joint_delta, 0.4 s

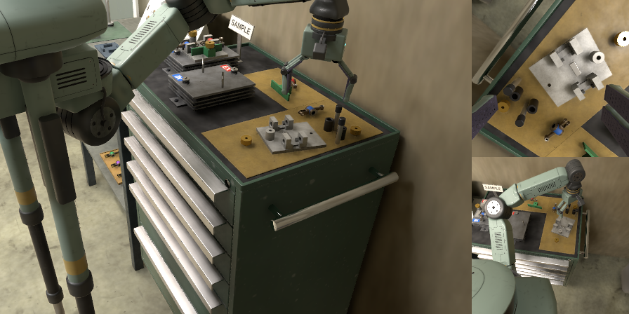R joints -14 117 74 87 63 106 69, 629 -290 116, 0 0 -100, -51 86 0, 119. Torso joints 618. Base. Camera -111 -817 545, 57 60 -56, 74 -67 5

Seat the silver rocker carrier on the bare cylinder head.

R406492474601478479242451 B500500500
